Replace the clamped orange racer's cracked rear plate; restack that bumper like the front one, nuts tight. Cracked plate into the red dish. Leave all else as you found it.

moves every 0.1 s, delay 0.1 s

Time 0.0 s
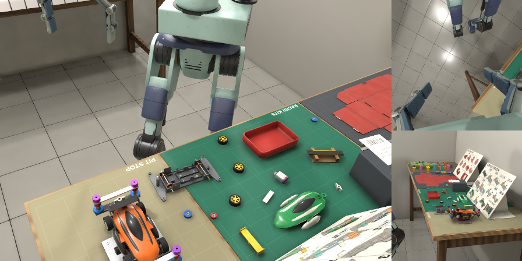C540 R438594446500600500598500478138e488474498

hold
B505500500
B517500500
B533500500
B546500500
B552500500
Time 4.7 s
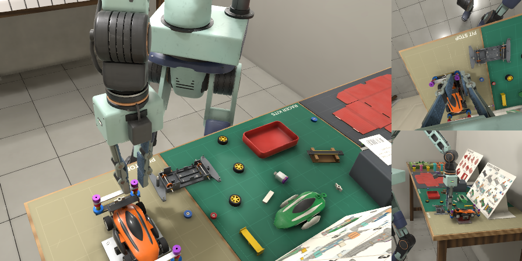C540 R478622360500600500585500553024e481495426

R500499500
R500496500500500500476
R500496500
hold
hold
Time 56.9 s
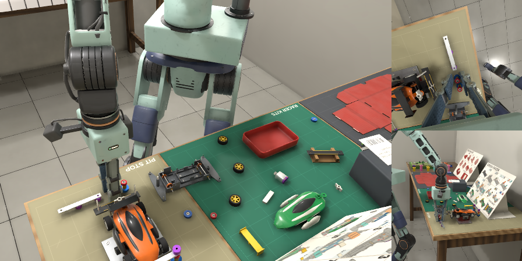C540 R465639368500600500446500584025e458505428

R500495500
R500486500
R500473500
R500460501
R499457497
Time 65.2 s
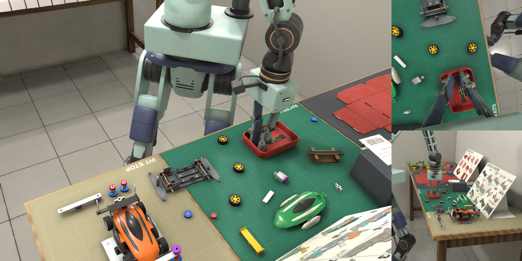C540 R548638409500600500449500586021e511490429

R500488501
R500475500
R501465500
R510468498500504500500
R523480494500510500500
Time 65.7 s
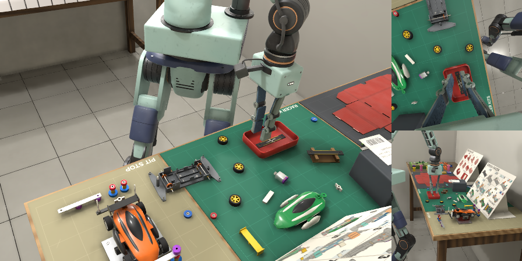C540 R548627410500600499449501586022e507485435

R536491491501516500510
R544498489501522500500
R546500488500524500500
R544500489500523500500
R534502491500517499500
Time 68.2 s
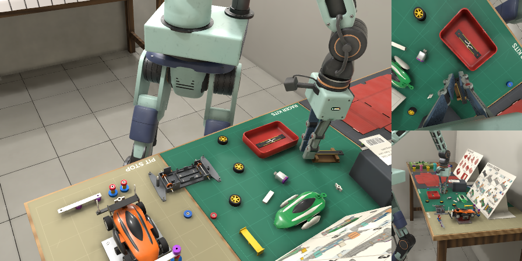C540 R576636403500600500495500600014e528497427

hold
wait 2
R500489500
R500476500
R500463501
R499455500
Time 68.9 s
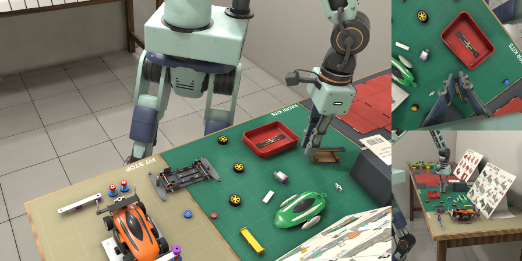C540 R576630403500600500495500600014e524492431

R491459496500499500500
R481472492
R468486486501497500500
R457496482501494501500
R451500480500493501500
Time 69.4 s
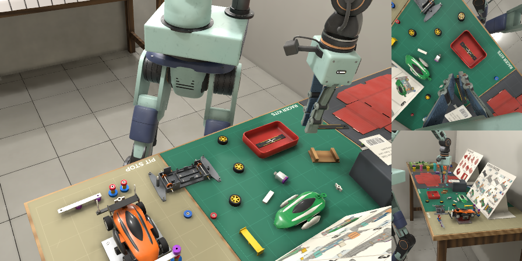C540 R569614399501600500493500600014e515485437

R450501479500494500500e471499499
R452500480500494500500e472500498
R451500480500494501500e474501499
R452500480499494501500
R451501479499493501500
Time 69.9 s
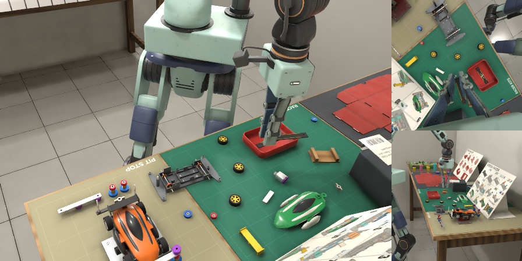C540 R543614387501600500481500598014e499485435

R450500479500493501500
R450500480500494501500
R450500480500494501500
R452500480500494500500
R451500479500493500500
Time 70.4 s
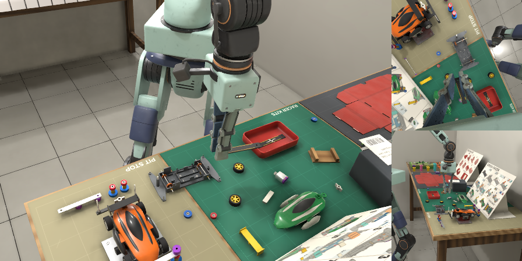C540 R516614374500600500469500595014e486487434

R450500479499493501500
R450500480499494501500
R452500480500494500500
R450500479500493500500
R450501479500494501500
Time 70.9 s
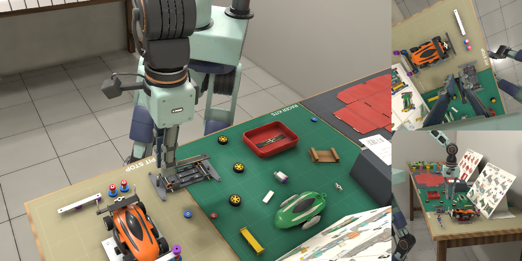C540 R488614361501600501456500590014e470495431

R452500480499494501500
R454501481499494501500
R462507485499496501500
R471513488500498501500
R485513493
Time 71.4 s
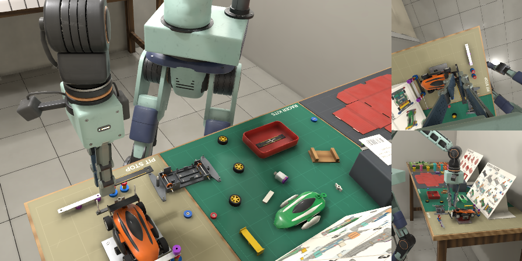C540 R464616350500600500447500585014e460505426

R495509497
R500505500499499500500
hold
R500502500
hold
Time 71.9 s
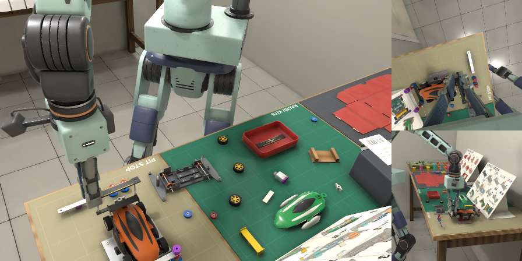C540 R461620348500600500446500584014e459507425

hold
hold
R499502500500501500500
R497505500500502500500
R498506500
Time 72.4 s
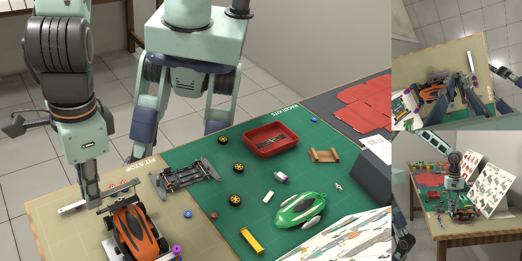C540 R461621348500600500448500585014e459507425

R499505500500501500500
R500503500
hold
hold
hold
R500505500
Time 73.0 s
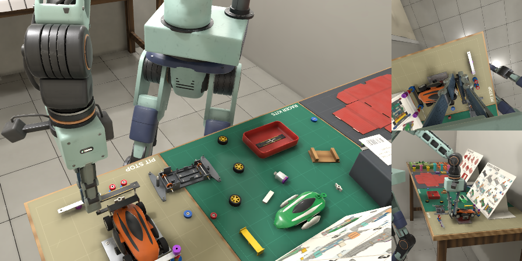C540 R461623348500600500448500586014e459508424

R500511500
R500514500
R500513500
R500510500
R500507500
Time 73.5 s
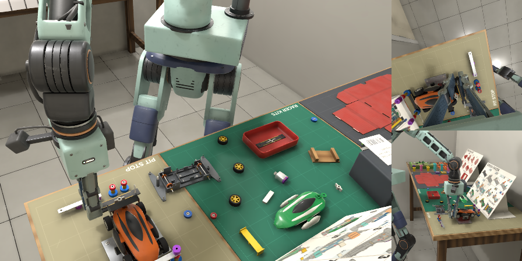C540 R461629348500600500448500586014e458511422

R500504500
hold
hold
R500500500500500500510
R500500500500500500508
hold
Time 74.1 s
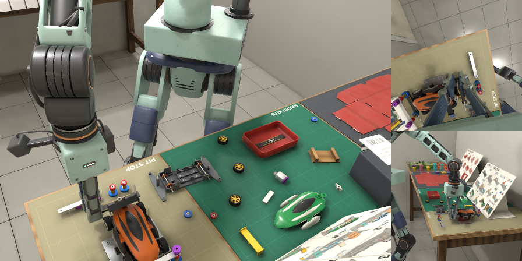C540 R461630348500600500448500586017e458512422

hold
R500498500
R500489500
R501478501
R502470504
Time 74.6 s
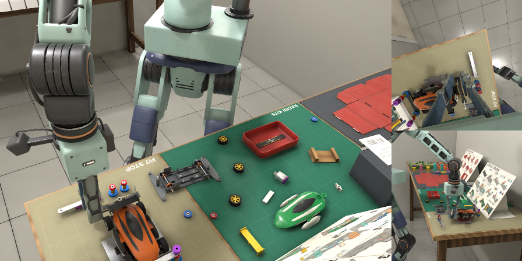C540 R461626348500600500448500586022e459509424

R503469511500500500503
R506479526500499500500
R510493539
R510504540501499500500
R508513532501499500500
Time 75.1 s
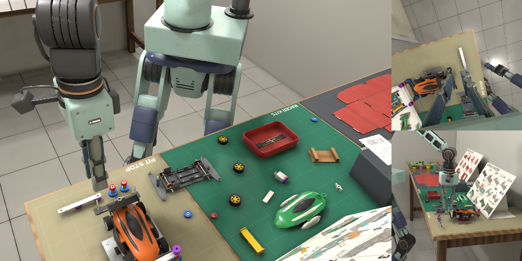C540 R464616361500600499447501585025e461496435

R504524516
R502530506
R501525501
R500516500
R500508500
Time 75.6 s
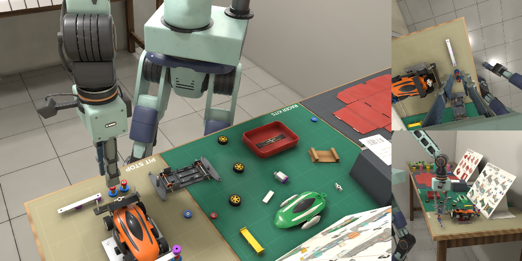C540 R465628368500600500447500585025e459499432

hold
hold
R500500500
R500501500
R500508500
R500514500
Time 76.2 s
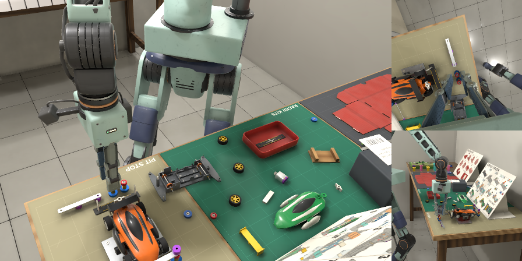C540 R465630368500600500447500585025e459500432

R500517499
R500516499
R500514500
R500509500
R500504500
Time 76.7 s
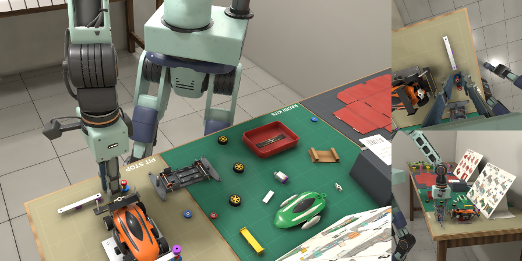C540 R465638368500600500447500585025e458505428

hold
hold
R500500500500500500475
hold
hold
hold
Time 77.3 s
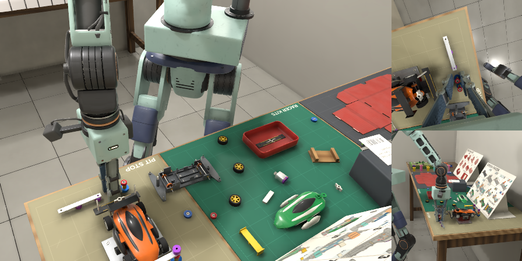C540 R465639367500600500447500585019e458505428

hold
hold
hold
hold
R500493500
R500484500
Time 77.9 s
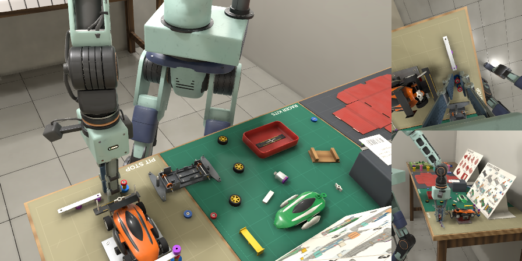C540 R465638367500600500447500585018e459504428

R500474501
R500468500
R500466498
R498469493
R497480483
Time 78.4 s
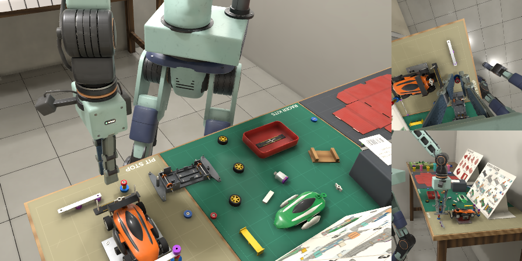C540 R465621366500600500447500585018e461497435

R495491474
R494497468
R493499468
R495500475
R496501483
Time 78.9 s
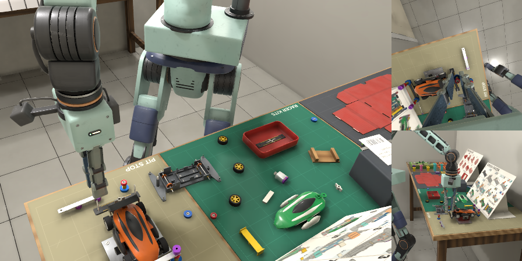C540 R462619351500600501447499585018e460505427

R498500492
R499500497
hold
hold
R500503500
R501505500
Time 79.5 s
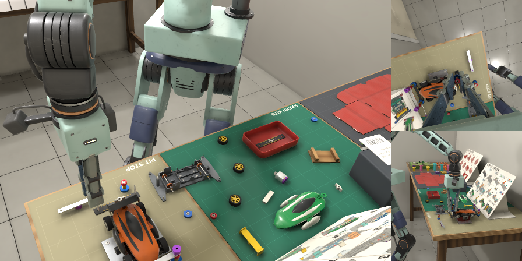C540 R462619349500600500447500585018e460506425

R501506500
R501506500
hold
hold
R500500500
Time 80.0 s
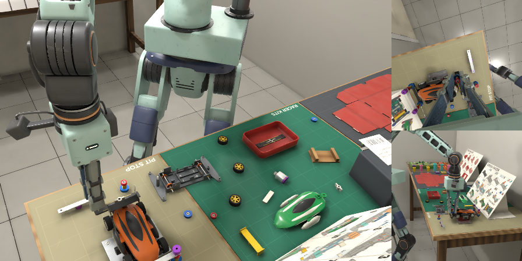C540 R462622349500600500447500585018e460507425

hold
R500501500
R500505500
R500509500
R500511500
R500512500
R500510500
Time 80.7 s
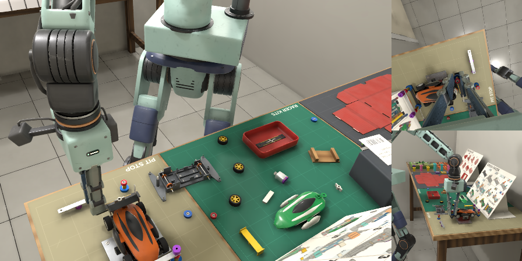C540 R462626349500600500447500585018e459509423

R500507500
R500503500
hold
hold
R500500500500500500510
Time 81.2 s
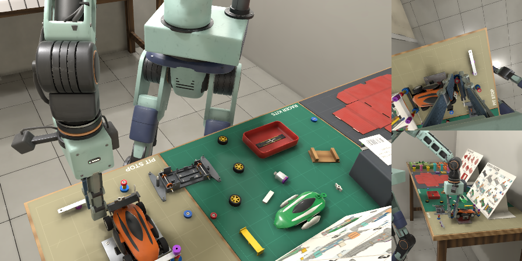C540 R462628349500600500447500585018e459510422

R500500500500500500507
hold
hold
R500499500
R500491500
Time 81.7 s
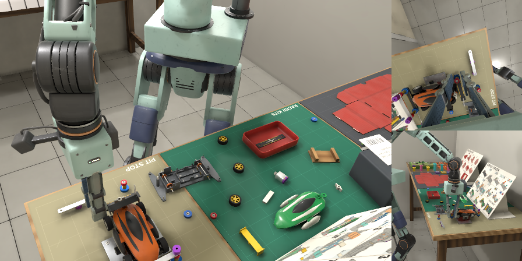C540 R462628349500600500447500585025e459510423

R501482500
R501475502
R503473507
R508480519
R514490530
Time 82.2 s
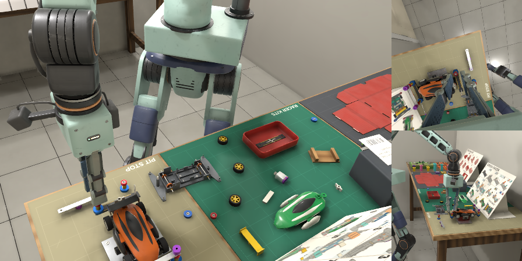C540 R464617353500600500447500585025e461502429

R517497537
R518501538
R516507532e503486516
R511513523
R505523512
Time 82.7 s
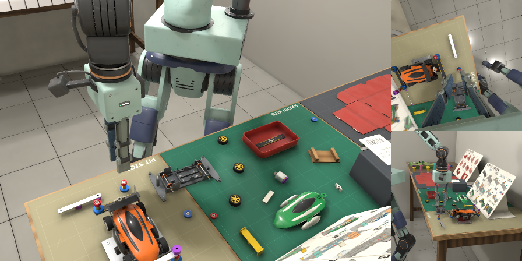C540 R471619371500600499447500585025e464492438

R502529504
R500526501
R500517500
R500508500
hold
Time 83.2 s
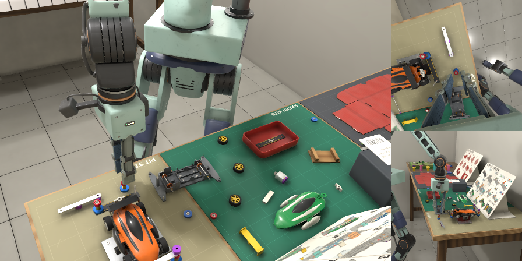C540 R472630372500600500447500585025e462497433

hold
hold
R500507500
R500514500
R500517500
R499516500
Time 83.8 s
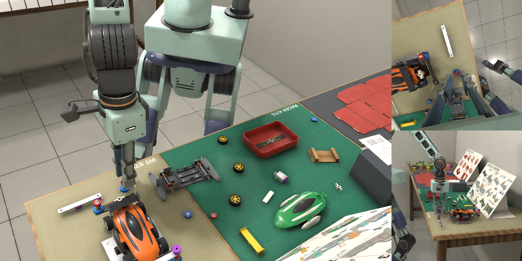C540 R472634372500600500447500585025e462500430

R500512500
R500509501
hold
hold
R500500500
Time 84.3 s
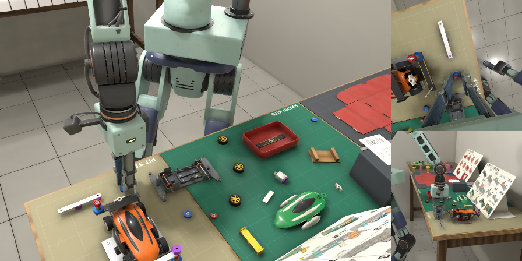C540 R472639372500600500447500585025e461502428

R500500500500500500475
hold
hold
hold
hold
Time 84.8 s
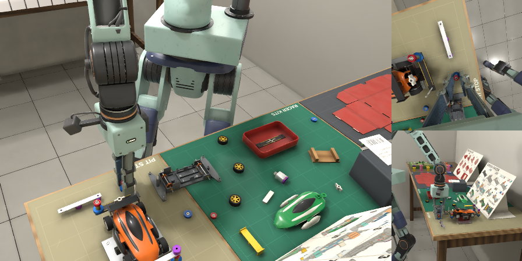C540 R472639372500600500447500585018e461502428

hold
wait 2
R500492500
R500482500
R500470500
R501464499
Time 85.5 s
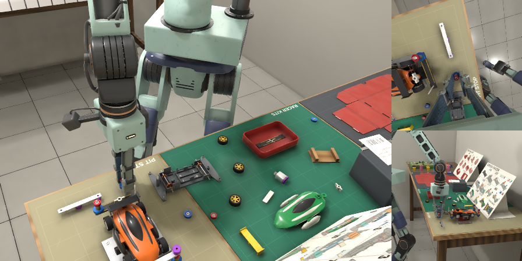C540 R472635372500600500447500585018e462500430

R503465495
R506472489
R511484480
R515493473
R515499475
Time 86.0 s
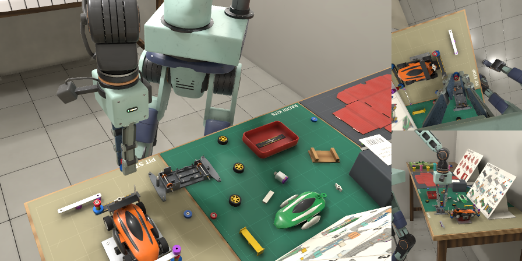C540 R476619366500600500447500585018e465495433

R510500483
R505501492
hold
hold
R499499500
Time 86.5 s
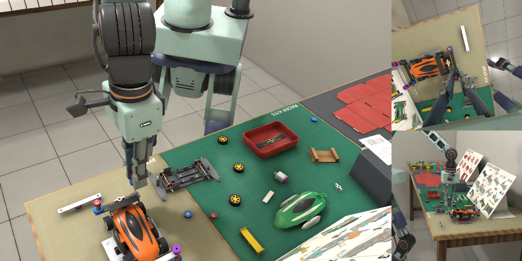C540 R480619360500600500447500585018e467497430

R500500500
R500503500
R500505500
R499506500
R500505500
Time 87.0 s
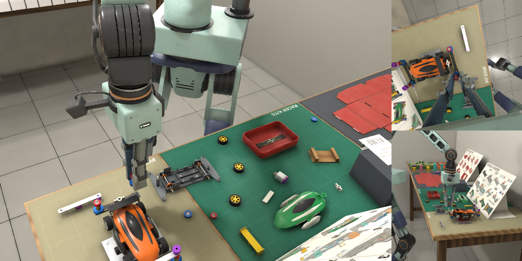C540 R480620360500600500447500585018e466498429

R500503500
hold
hold
R500505500
R500510500
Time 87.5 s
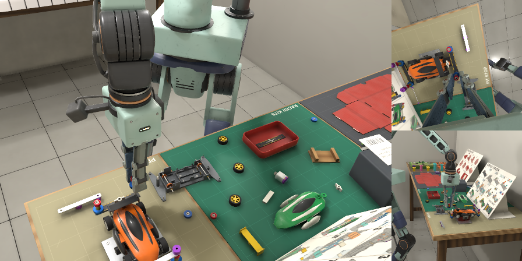C540 R480621360500600500447500585018e466499428

R500512500
R500512500
R500510500
R500507500
R500503500
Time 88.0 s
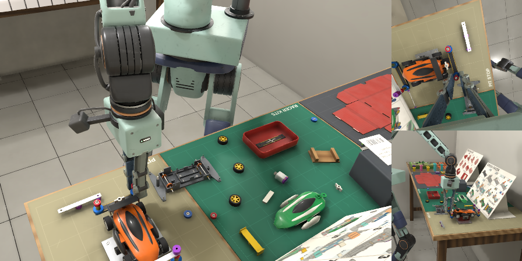C540 R480627360500600500447500585018e466501426

hold
hold
R500500500500500500510
R500500500500500500507
hold
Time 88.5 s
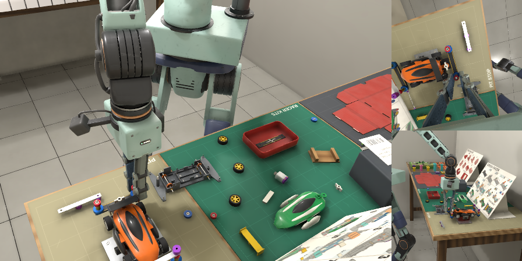C540 R480628360500600500447500585024e466502426

hold
R500498500
R500488499
R499478500
R492473500
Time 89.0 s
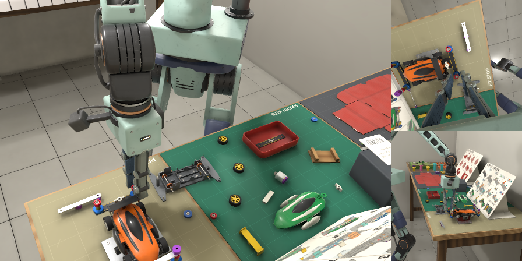C540 R480624360500600500447500585025e466500427

R484474499499500501493
R468483498497500505500
R455494497496500507500
R448500497495500508500
R449502496495500509500
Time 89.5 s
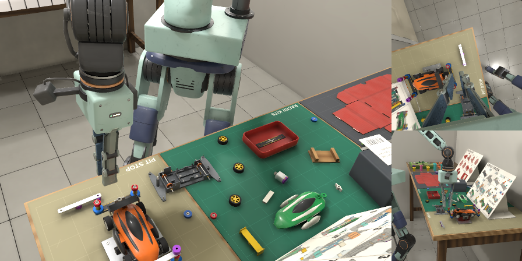C540 R464616358493600495447500585018e465495433

R458507497496500507500
R467514497497500505500
R482523499499500503500
R495528500
R500525500
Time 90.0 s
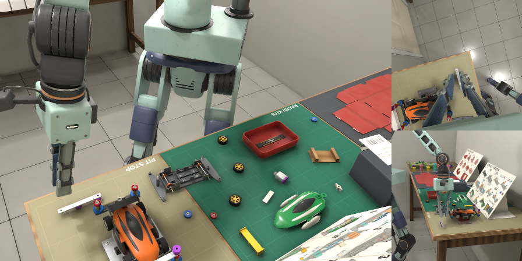C540 R446623356484598490447500585018e461498432

R500518500
R500508500
hold
R501500500
hold
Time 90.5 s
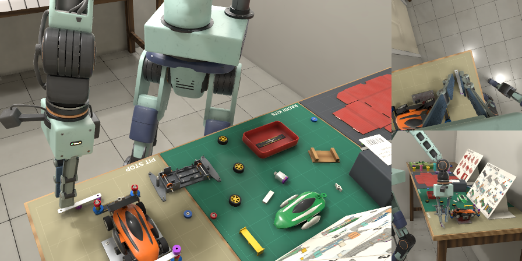C540 R447630356483598490447500585018e460502429

R500501500
R500508500
R500516500
R500517500
R500512500
R500506500
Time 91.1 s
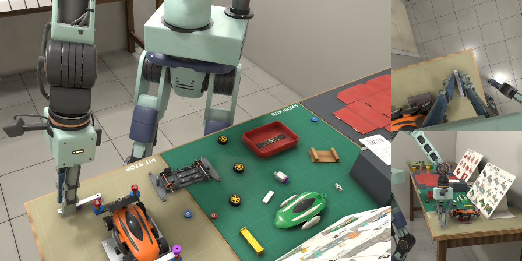C540 R446636356483598490447500585018e460505426

hold
hold
R501499500500500500482
hold
hold
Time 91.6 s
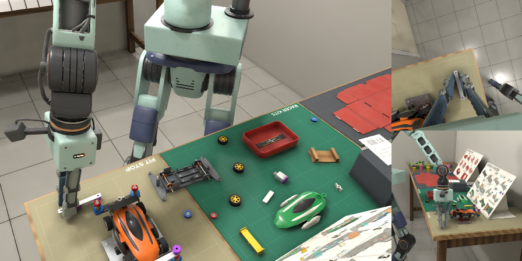C540 R447636356483598490447500585011e460506426

hold
hold
hold
hold
hold
R500491500
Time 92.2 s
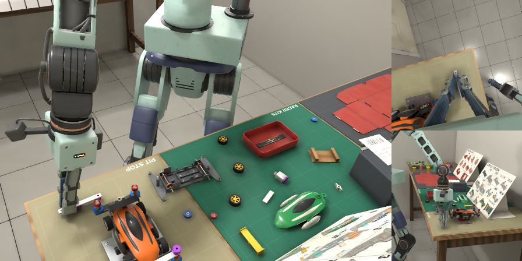C540 R447636356483598490447500585009e460506426

R500480500
R500469501
R502463500
R513470497
R524483493
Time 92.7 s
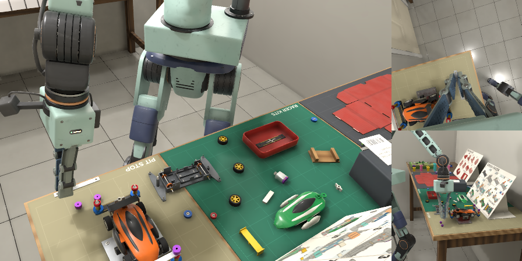C540 R449621356484598489447500585009e462498432

R534493490
R538497489
R531500491
R522500493
R511500497
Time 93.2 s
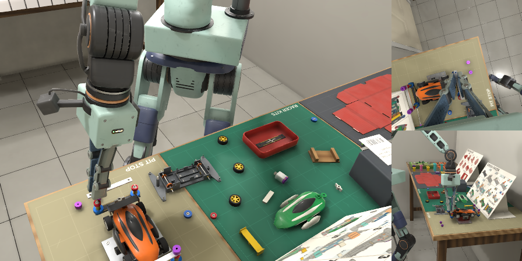C540 R465619352483598490447500585009e470497429

hold
hold
hold
R500503499
R500506499
